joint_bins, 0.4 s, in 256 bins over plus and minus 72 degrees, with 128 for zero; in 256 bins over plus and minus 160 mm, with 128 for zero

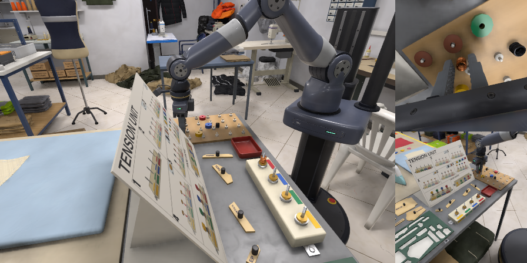R joints 34 58 59 0 63 15, 540 -326 28, -1 0 -100, -75 -66 0, 24. Torso joints 520. Base. Camera 1023 185 419, -64 -58 -50, -66 75 -2

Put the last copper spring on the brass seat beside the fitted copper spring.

128 128 127 128 128 128 23 128 128 128 128
